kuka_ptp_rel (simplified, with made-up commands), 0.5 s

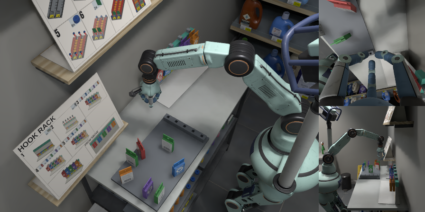R joints -17 37 69 -2 69 73, 575 171 1070, 0 0 -100, 57 -82 0, 18, tips 0 -17 147, 14 9 146, -15 9 146. Torso joints 307. Base. Camera 90 926 2184, 31 -53 -79, -87 -50 0

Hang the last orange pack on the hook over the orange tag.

PTP_REL {A1 -12.55, A2 5.71, A3 -6.85, A4 -1.29, A5 1.63, A6 32.78}
